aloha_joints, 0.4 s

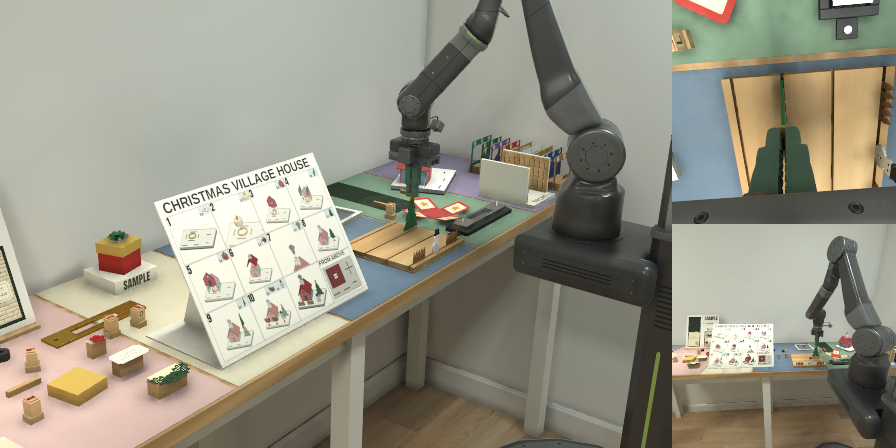R joints -24 35 106 0 39 112, 448 101 966, 0 0 -100, -100 -3 0, 2. Torso joints 537. Base. Camera -585 1718 1580, 58 -74 -34, -78 -62 2
[-0.417, 0.606, 1.846, 0.000, 0.688, 1.962, 0.02, 0.537, 0.000, 0.000, 0.000]

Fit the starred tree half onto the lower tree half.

[-0.343, 0.500, 1.778, 0.000, 0.863, 1.619, 0.00, 0.537, 0.000, 0.000, 0.000]
